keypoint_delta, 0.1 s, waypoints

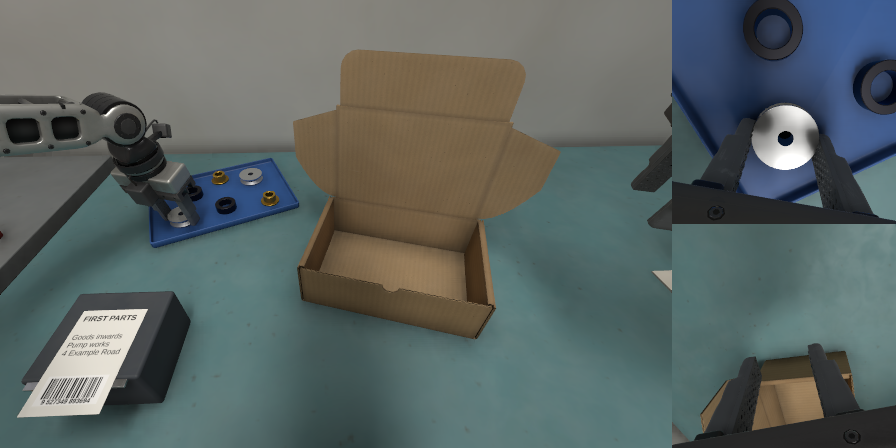R 315 184 242, 5 99 17, -24 17 -95, 41. L -299 388 454, 5 98 17, 97 0 -25, 48. Base. Head 12 42. Camera 407, 0 67 74, 100 0 0

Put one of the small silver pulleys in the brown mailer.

R501500501498501499499501499 L501497500489502503509501498 B500500500 E499500
